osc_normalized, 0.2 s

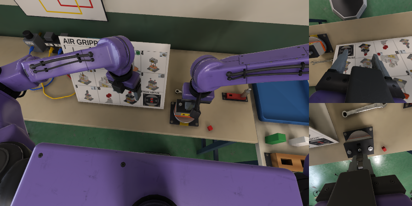R 352 -109 146, 0 0 -100, 1 -100 0, 17. L 368 131 173, 0 0 -100, 30 95 0, 70. Base. Head 6 66. Camera 110 6 679, 41 4 -91, 10 -99 0

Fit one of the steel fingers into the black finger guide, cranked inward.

[0.006, 0.000, 0.000, 0.000, 0.000, 0.000, 0.99, 0.000, 0.000, 0.000, 0.000, 0.000, 0.000, -0.49, 0.000, 0.000, 0.000, 0.000, 0.000]
